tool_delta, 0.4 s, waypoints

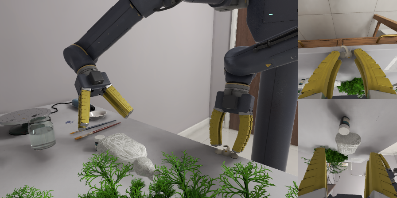R -120 183 491, 42 77 -49, 76 -1 65, 110. L 213 263 474, -20 95 -24, 75 -1 -66, 39. Camera 281, -1 24 97, 100 3 0

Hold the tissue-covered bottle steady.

R525498560501500500501 L502499501500471498498
